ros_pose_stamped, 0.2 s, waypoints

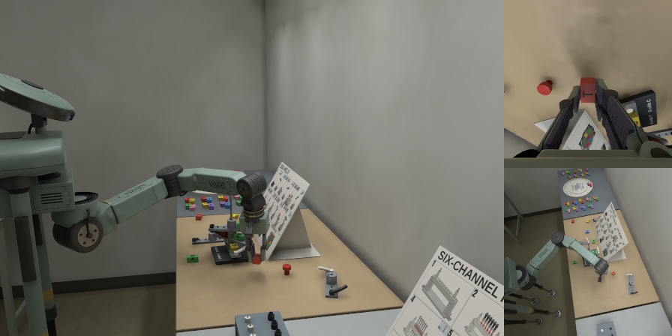R 750 -130 919, 12 17 -98, -81 58 0, 23. Base. Camera 252 -1384 1478, 35 91 -20, 93 -37 -2
pose: {position: {x: 0.7500, y: -0.1298, z: 0.9191}, orientation: {x: -0.455, y: 0.884, z: 0.047, w: 0.094}}
gripper: {position: 0.0231}
base: {forward: 0.0000, left: 0.0000, turn_left: 0.000}

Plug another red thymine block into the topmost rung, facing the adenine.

pose: {position: {x: 0.7499, y: -0.1297, z: 0.9207}, orientation: {x: -0.454, y: 0.885, z: 0.048, w: 0.093}}
gripper: {position: 0.0003}
